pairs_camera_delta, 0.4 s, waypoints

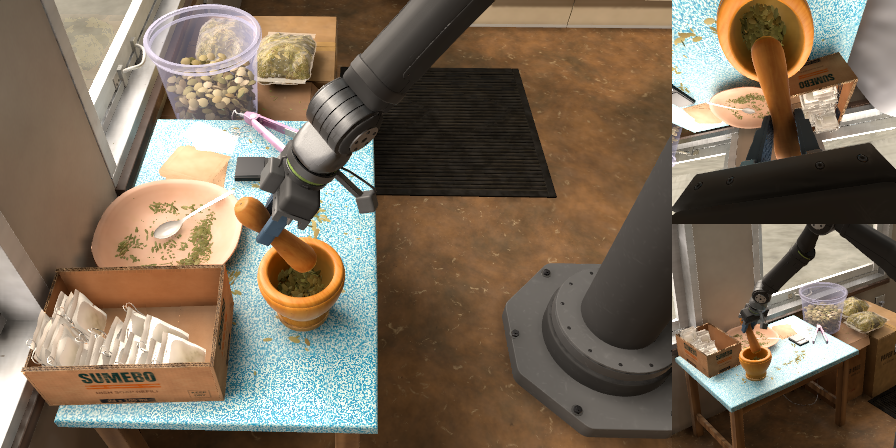R -98 3 858, -49 58 65, 1 75 -66, 31. Camera 859, 0 -66 -75

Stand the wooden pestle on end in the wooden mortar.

position x=+0 y=+41 z=+47 rotation rx=+0.0 ry=-0.1 rz=+0.0 grip=-30
